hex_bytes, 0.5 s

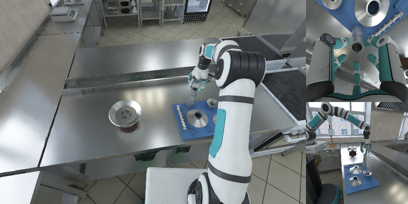R 289 658 672, 0 100 0, -100 0 3, 58, tips 0 -38 146, 34 -11 146, 21 29 146, -21 29 146, -34 -11 146. Base. Camera 1744, 0 78 63, 100 0 0

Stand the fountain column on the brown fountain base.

7EA81EA7F800800800B9480087D7FF7778268077B278B80885A78C808889826807800800800
